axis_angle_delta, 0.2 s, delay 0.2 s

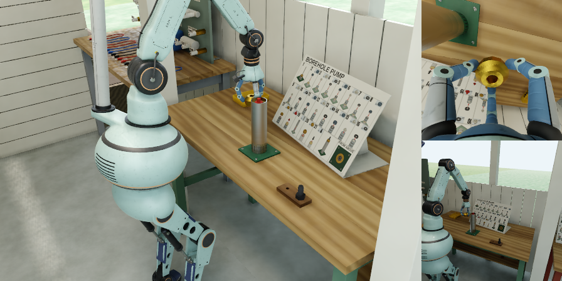R 356 -154 170, 1 0 -100, 55 84 1, 54, tips 0 -35 147, 31 18 147, -30 17 146. Base. Camera -880 -1169 880, 61 62 -49, 69 -72 -6

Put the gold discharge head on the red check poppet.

position: -1.1 -1.3 5.4; rotation: 0.01 0.02 1.00 17.3; gripper: 3.9; thumb: 0.0 1.3 -0.4; index: -1.5 -0.9 -0.5; middle: 1.5 -0.9 -0.5
